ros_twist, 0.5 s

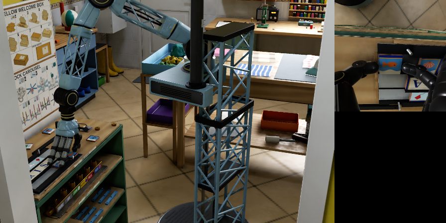R 407 533 28, -1 5 -100, -29 96 5, 48, tips 0 -36 158, 30 119 162, 0 35 161, -30 118 163. Base. Camera -979 1643 978, 55 -74 -40, -80 -59 -1

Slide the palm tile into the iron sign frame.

twist: {linear: {x: -0.026, y: 0.095, z: 0.009}, angular: {x: 0.14, y: 0.04, z: 0.00}}
gripper: {position: 0.049}
thumb: {thumb_x: 0.000, thumb_y: 0.000, thumb_z: 0.000}
index: {index_x: 0.000, index_y: 0.006, index_z: -0.006}
middle: {middle_x: 0.000, middle_y: 0.000, middle_z: 0.000}
ring: {ring_x: 0.000, ring_y: 0.006, ring_z: -0.004}
cmd_vel: {linear: {x: 0.000, y: 0.000}, angular: {z: 0.000}}
